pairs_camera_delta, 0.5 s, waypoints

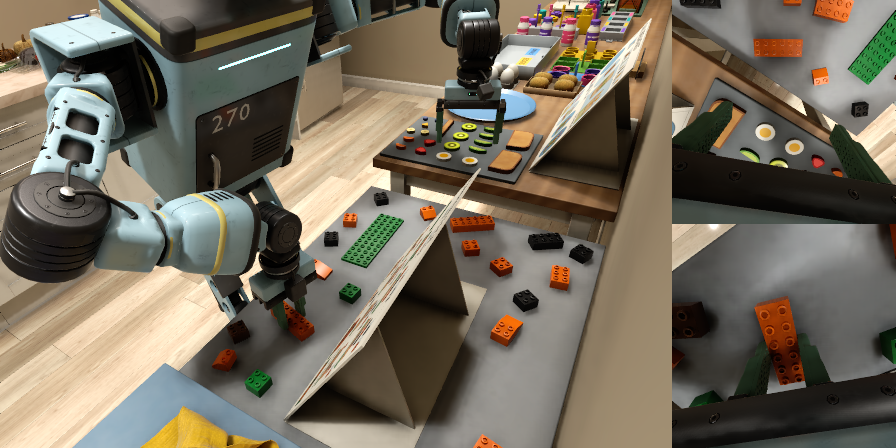R -84 173 855, 9 81 58, 74 -44 51, 31. L 292 -193 1010, 7 81 58, -98 -6 21, 110. Base. Camera 652, -8 -81 -58

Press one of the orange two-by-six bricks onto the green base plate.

R: position x=+12 y=-39 z=-4 rotation rx=+0.4 ry=+3.6 rz=+2.6 grip=-31 | L: position x=+0 y=+0 z=+0 | base forward=+0 left=+0 turn_left=+0.0
